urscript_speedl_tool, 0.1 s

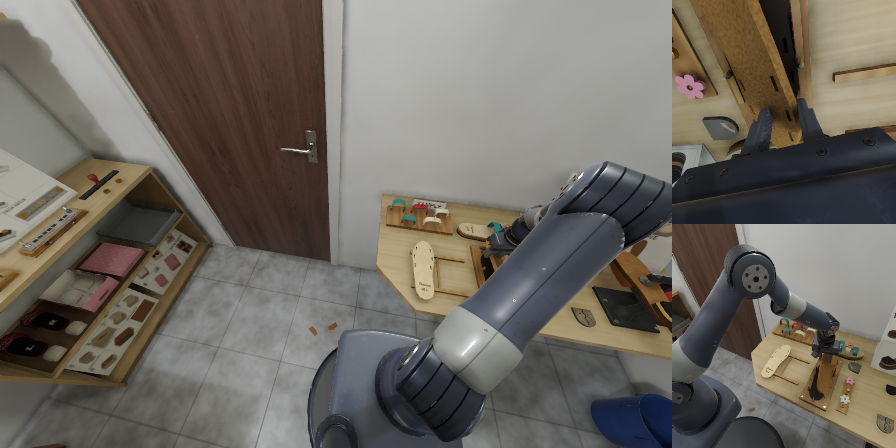R 559 692 399, 5 99 11, -100 5 7, 33. Base. Camera 760, 0 79 61, 100 0 0

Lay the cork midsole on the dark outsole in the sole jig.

speedl(in_tool([0.000, 0.000, 0.000, 0.00, 0.00, 0.00]), a=5)
rq_move(254)
set_base([0.000, 0.000, 0.00])
